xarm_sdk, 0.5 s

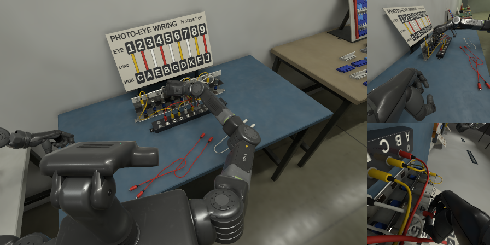R 745 -194 143, 92 10 -39, -7 99 8, 2, tips 16 34 107, 18 56 109, 7 46 63, -10 43 55, -23 42 51. L 432 269 162, -27 -39 -88, -82 57 0, 8, tips 17 -30 106, 18 -64 108, 6 -43 74, -10 -40 66, -21 -40 59. Base. Camera -99 -124 785, 67 -10 -74, -21 -98 -6
right.set_servo_cartesian([744.8, -194.3, 142.7, 168.3, 66.8, 173.5])
right.set_gripper_position(19)
right.move_thumb(16.2, 33.7, 107.0)
right.move_index(18.5, 56.0, 108.8)
right.move_middle(6.7, 45.7, 62.6)
right.move_ring(-10.1, 43.1, 55.3)
right.move_little(-22.5, 41.6, 50.7)
left.set_servo_cartesian([431.7, 268.6, 162.2, -179.9, -28.1, -125.0])
left.set_gripper_position(75)
left.move_thumb(17.1, -30.0, 106.0)
left.move_index(18.0, -63.8, 107.6)
left.move_middle(6.4, -43.1, 74.2)
left.move_ring(-9.8, -40.3, 66.0)
left.move_little(-21.3, -39.5, 59.2)
base.move(0.0, 0.0, 0.0)

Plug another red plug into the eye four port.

right.set_servo_cartesian([744.6, -193.8, 128.7, 169.0, 66.2, 174.2])
right.set_gripper_position(0)
right.move_thumb(18.7, 45.3, 101.6)
right.move_index(20.5, 45.0, 102.5)
right.move_middle(6.7, 45.7, 62.8)
right.move_ring(-10.7, 42.8, 55.6)
right.move_little(-22.2, 41.5, 51.0)
left.set_servo_cartesian([431.6, 268.6, 162.1, -179.9, -28.1, -125.0])
left.move_thumb(16.5, -29.4, 106.6)
left.move_index(18.2, -64.4, 107.9)
left.move_middle(6.4, -43.2, 74.3)
left.move_ring(-9.9, -41.1, 65.4)
left.move_little(-21.0, -39.6, 59.3)
base.move(-0.1, 0.0, 0.0)
